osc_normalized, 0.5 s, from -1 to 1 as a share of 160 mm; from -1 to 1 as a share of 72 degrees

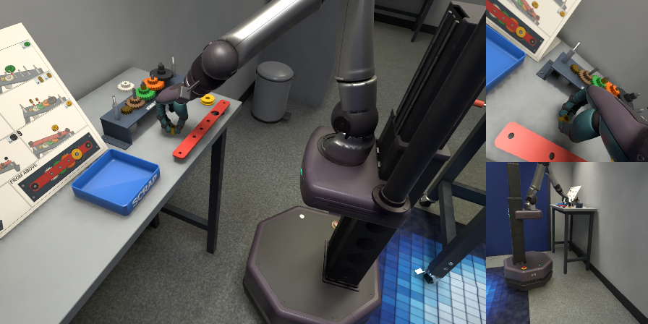R 514 139 848, 0 0 -100, 99 -15 0, 6, tips 15 35 124, 24 56 125, 6 56 125, -10 42 56, -22 42 51. Base. Camera 229 742 1357, 11 -72 -68, -96 -25 10

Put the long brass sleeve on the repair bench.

[-0.001, 0.001, -0.014, 0.000, 0.000, 0.000, 1.00, 0.000, -0.035, 0.013, 0.005, 0.009, -0.002, 0.004, 0.012, 0.002, 0.000, 0.000, 0.000, 0.000, 0.000, 0.000, 0.000, 0.000, 0.000]
